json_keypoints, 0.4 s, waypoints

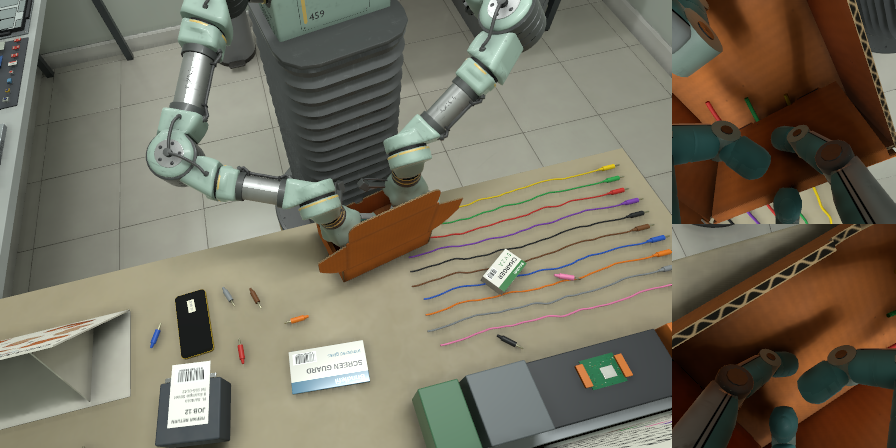R 482 -130 14, 2 30 -95, 81 56 20, 12, tips 0 4 144, 16 10 109, -17 9 108. L 474 -2 48, 0 5 -100, -100 -5 0, 14, tips 0 -2 145, 17 -10 108, -21 -10 107. Base. Camera 926 -296 944, -47 13 -87, 38 92 -7
{"right": {"points": [479.2, -166.9, 128.0, 469.0, -139.4, 10.5, 494.7, -121.6, 16.8], "thumb": [0.0, 3.7, 143.7], "index": [16.2, 9.8, 108.5], "middle": [-16.7, 9.4, 108.4]}, "left": {"points": [474.2, -7.5, 168.3, 457.1, -2.7, 48.4, 491.0, -1.0, 48.4], "thumb": [0.0, -2.4, 145.2], "index": [16.6, -9.5, 108.3], "middle": [-21.2, -9.6, 107.5]}, "base": [0.0, 0.0, 0.000]}

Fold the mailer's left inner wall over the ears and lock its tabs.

{"right": {"points": [479.3, -170.1, 112.7, 459.5, -150.3, -6.5, 499.7, -122.8, 1.6], "thumb": [0.0, -30.1, 156.4], "index": [16.1, 9.8, 108.6], "middle": [-16.6, 9.3, 108.2]}, "left": {"points": [480.1, -14.8, 147.2, 468.2, 17.5, 31.8, 488.2, 18.5, 31.8], "thumb": [0.0, -4.6, 145.1], "index": [15.8, -9.7, 108.4], "middle": [-13.3, -8.8, 110.7]}}
